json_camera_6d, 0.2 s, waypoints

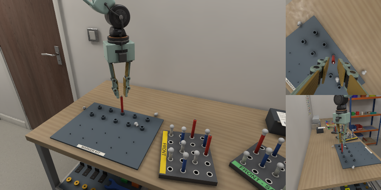R -105 -15 863, -1 87 49, 93 -17 33, 28. Base. Camera 547, 1 -87 -48
{"arm": {"position": [-0.105, -0.015, 0.863], "rotation": [-0.373, -0.454, 0.809, 0.928, -0.172, 0.331], "gripper": 0.028}, "base": [0.000, 0.000, 0.000]}

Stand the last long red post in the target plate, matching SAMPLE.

{"arm": {"position": [-0.105, -0.001, 0.870], "rotation": [-0.373, -0.454, 0.809, 0.928, -0.176, 0.329], "gripper": 0.028}, "base": [0.000, 0.000, 0.000]}
